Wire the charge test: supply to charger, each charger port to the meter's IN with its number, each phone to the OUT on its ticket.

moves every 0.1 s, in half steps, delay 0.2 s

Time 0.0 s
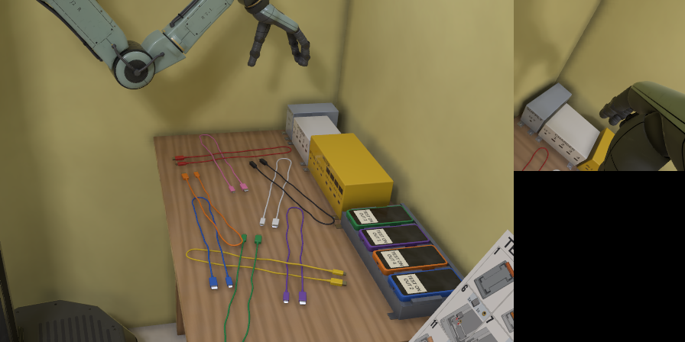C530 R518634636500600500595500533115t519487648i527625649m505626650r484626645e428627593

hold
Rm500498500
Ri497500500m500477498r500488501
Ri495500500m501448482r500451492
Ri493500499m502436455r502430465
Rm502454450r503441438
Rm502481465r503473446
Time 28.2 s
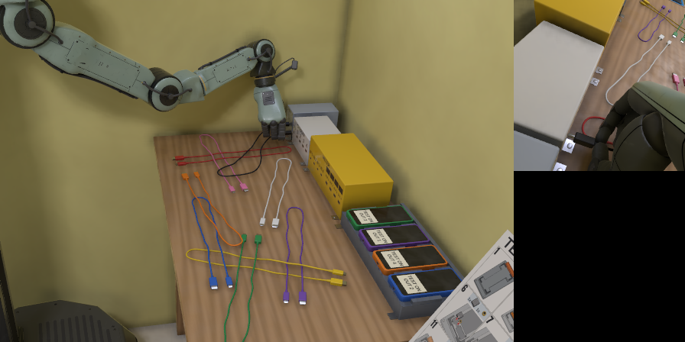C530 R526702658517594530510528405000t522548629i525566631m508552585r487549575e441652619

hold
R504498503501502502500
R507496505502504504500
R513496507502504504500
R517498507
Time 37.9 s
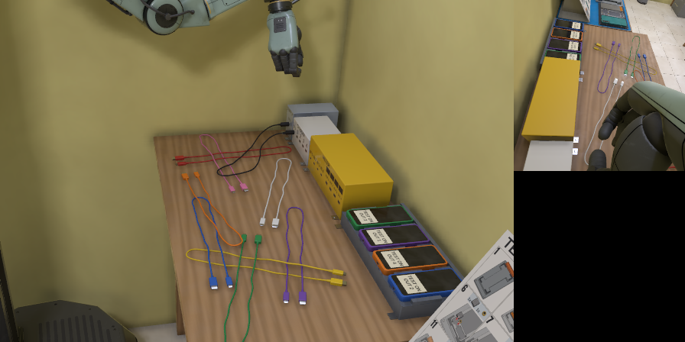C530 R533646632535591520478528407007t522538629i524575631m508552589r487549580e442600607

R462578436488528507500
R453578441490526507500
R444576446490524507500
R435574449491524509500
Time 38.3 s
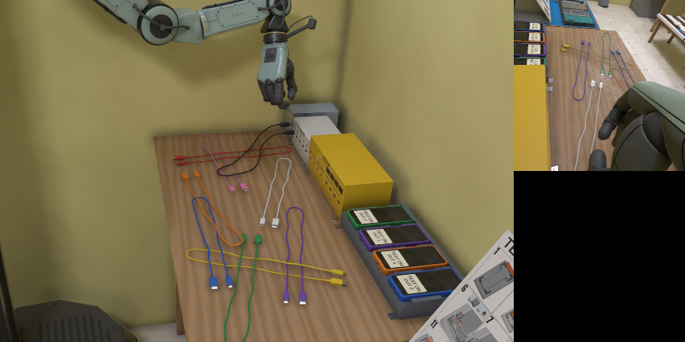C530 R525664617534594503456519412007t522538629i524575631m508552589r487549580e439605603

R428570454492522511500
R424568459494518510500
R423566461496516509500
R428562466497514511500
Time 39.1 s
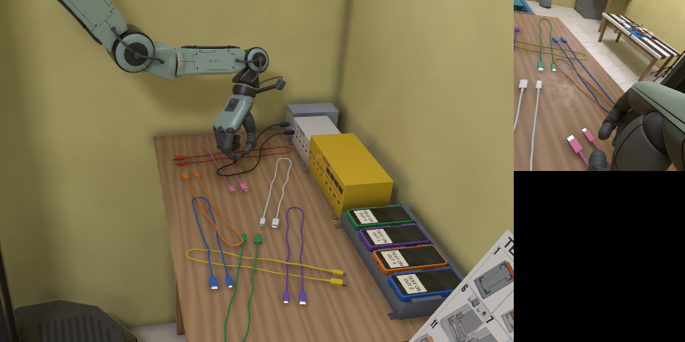C530 R495694598520597488432504426007t522538629i524575631m508552589r487549580e426619594

R485530492499504503500
R494518497
hold
R500502500
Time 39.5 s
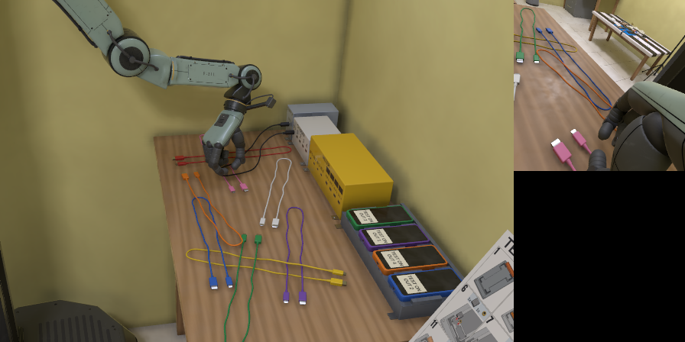C530 R489702596517597486429502429007t522538629i524575631m508552589r487549580e425619593

hold
hold
R502510495505500506500
R503522489510498511500
R502526487510498511500
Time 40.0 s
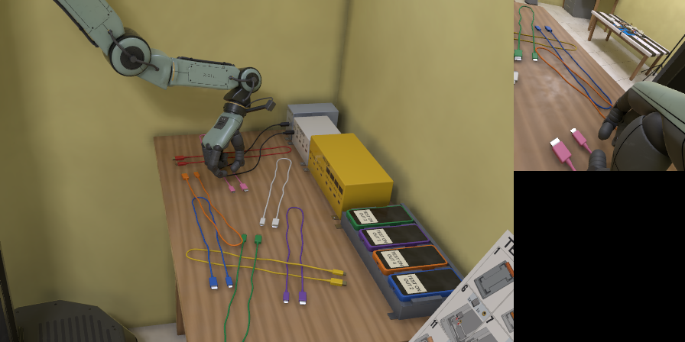C530 R489703596517598486429502429007t522538629i524575631m508552589r487549580e425619593

R502528490508500507500
R502522495505500504500
R501516497
hold
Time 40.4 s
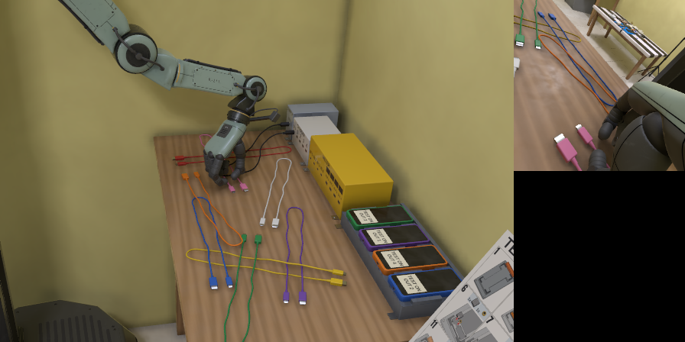C530 R489709594510599493430502429007t522538629i524575631m508552589r487549580e430616592

hold
hold
Rt500503500i500498500
Rt500507500i501495500
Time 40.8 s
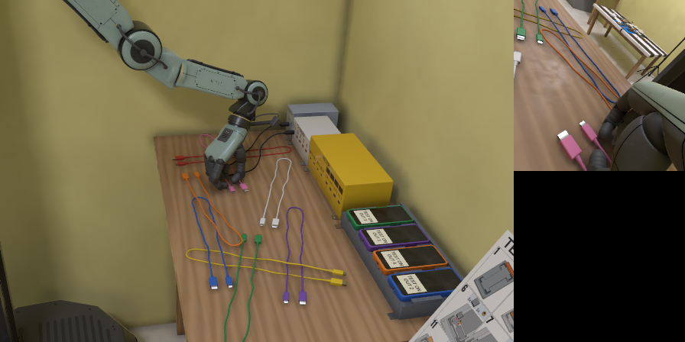C530 R490711593509599493430502429007t522538629i524575631m508552589r487549580e432615593

Rt500506500
Ri501495500
Rt500502500i500495500
Rt500502500i500495500
Rt500503500i501495500
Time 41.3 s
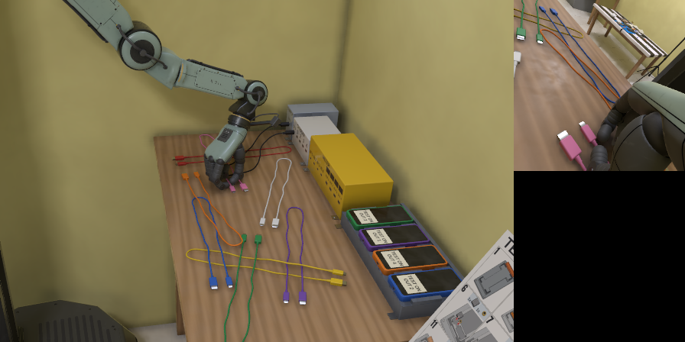C530 R490711593509599493430502429000t522544629i525569631m508552589r487549580e432615593

Rt500504500i501495500
Rt500504500i501495499
R500490500t500504500i500499500
R500478500t500501499i500498499
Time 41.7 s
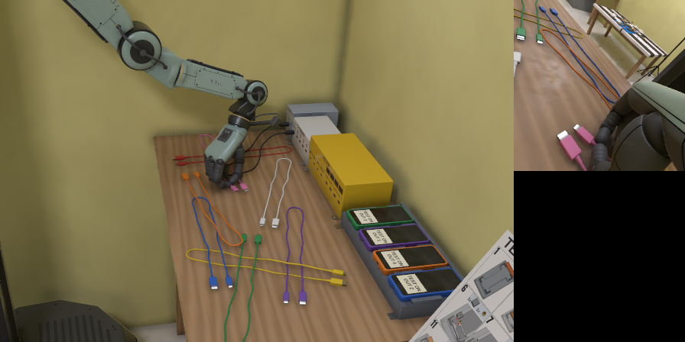C530 R490711593509599493430502429000t522547629i525564631m508552589r487549580e432615593

R500468500t501508495i501491495m500500498r500500498
R500460500t502515490i503484490m500500496r500500496
R497466499t504521487i505480486
R499476498m500500496r500500496
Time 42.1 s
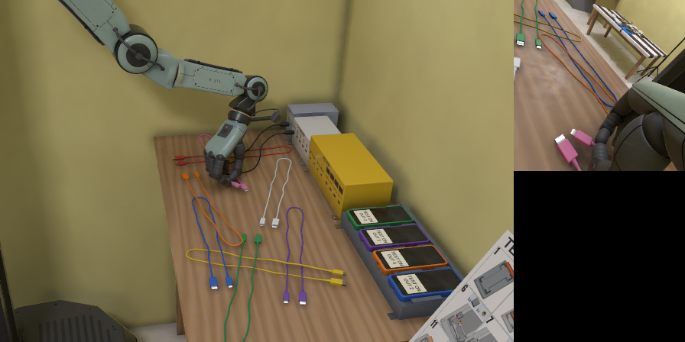C530 R490705593509599494430502429000t522547629i525563632m508552588r487549579e428618591

R500488500m500500496r500500497
Rm500500496r500500497
R500500500m500500496r500501497
hold
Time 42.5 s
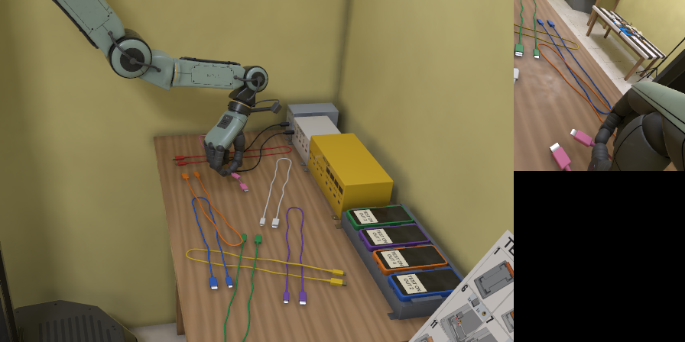C530 R489701593509599494430502429000t522547630i525563632m508553584r487549574e426619590

R502498499m500500496r500501497
R512488498500496500500
R528476497497490499500m500501497r500501497
R545462495497482499500
